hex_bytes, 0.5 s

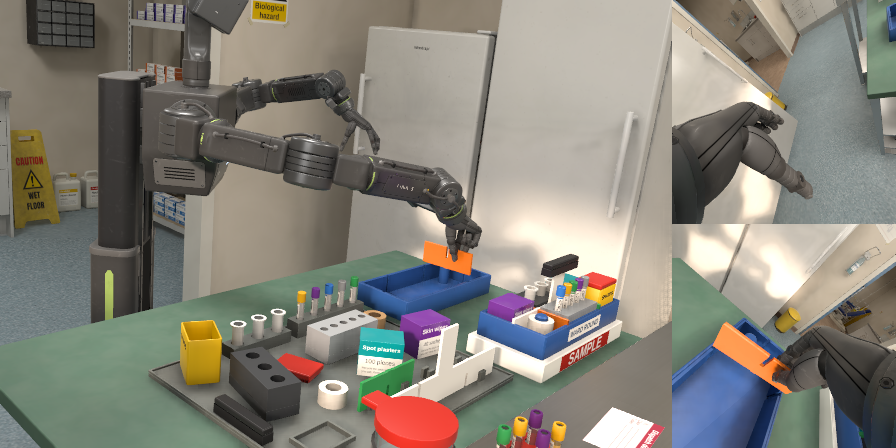R 312 458 1485, 6 100 6, 71 -8 70, 0, tips 13 33 104, 20 43 106, 6 44 105, -8 36 47, -18 35 43. L 93 323 2000, 0 100 0, -100 0 1, 81, tips 13 10 103, 18 -89 104, 3 -90 105, -11 -90 102, -24 -88 86. Base. Camera 552, 2 27 96, 100 -9 0

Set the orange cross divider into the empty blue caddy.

7E781887D7E1962882FFF800800800800800800800800800800800800800800800800800800800800800000800800800800800800800800800800800800800800800800800800
